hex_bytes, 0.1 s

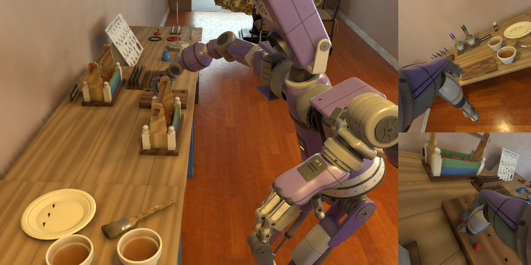R -196 814 1629, -16 98 -12, -61 0 79, 1, tips 15 34 124, 16 56 126, 6 44 68, -10 40 60. L 164 471 473, 0 100 0, 96 0 27, 96, tips 15 12 123, 21 -106 124, 4 -106 125, -13 -107 122. Base. Camera 1663, 1 53 85, 100 -1 0

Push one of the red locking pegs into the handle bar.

80D8037C7800800800FFF8008008008008008008008007F4800800800800800800800800800000800800800800800800800800800800800800800800800
